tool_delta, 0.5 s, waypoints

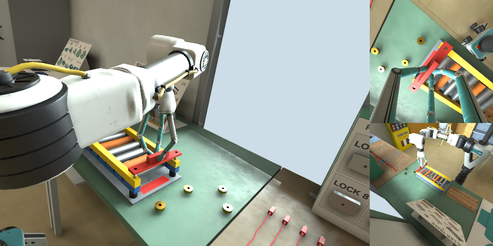R -35 338 533, 1 100 1, -82 1 58, 7, tips 0 -17 199, 2 4 199, -7 4 198. Base. Camera 453, 6 38 92, 99 -16 0

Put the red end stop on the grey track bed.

R500500504500500500504t500523491i487476489m509491495 B500500500
